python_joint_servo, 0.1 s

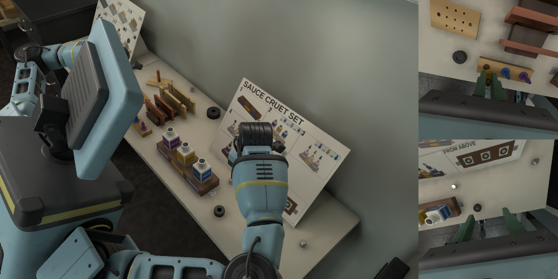R joints 150 54 -99 105 -69 100 -129, 475 -282 173, 0 1 -100, 1 -100 -1, 62. L joints 143 68 -104 117 101 -93 48, 441 344 77, 0 0 -100, 0 -100 0, 11. Torso joints 362. Base. Camera 82 -590 897, 44 52 -73, 77 -63 1
right.servo_j([2.617, 0.936, -1.730, 1.830, -1.202, 1.737, -2.250])
right.gripper.move(0.062)
left.servo_j([2.494, 1.195, -1.808, 2.038, 1.756, -1.622, 0.831])
left.gripper.move(0.011)
torso.move(0.362)
base.move(0.000, 0.000, 0.000)

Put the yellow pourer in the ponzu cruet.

right.servo_j([2.617, 0.937, -1.730, 1.829, -1.203, 1.737, -2.251])
left.servo_j([2.530, 1.117, -1.750, 2.043, 1.832, -1.673, 0.922])
left.gripper.move(0.000)
